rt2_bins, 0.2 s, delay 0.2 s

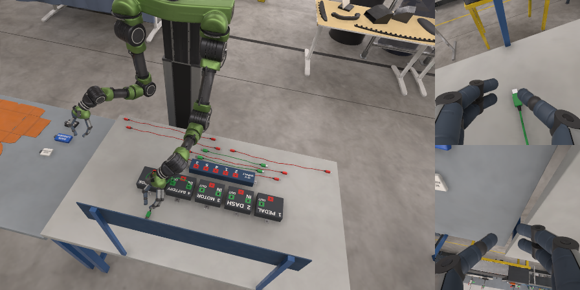R 489 -407 107, 59 1 -81, -27 94 -19, 27, tips 0 -23 146, 12 21 147, -12 21 146. L 778 107 95, 77 -10 -63, -33 -91 -25, 26, tips 0 22 145, 12 -21 147, -12 -21 146. Base. Camera 1242 441 1203, -63 -7 -78, -22 97 8

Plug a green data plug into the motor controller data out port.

0 128 128 128 128 128 128 201 128 128 128 128 128 128 128 128 128 128 128 127 128 127 127 200 128 128 128 128 128 128 128 128 128 128 128 128
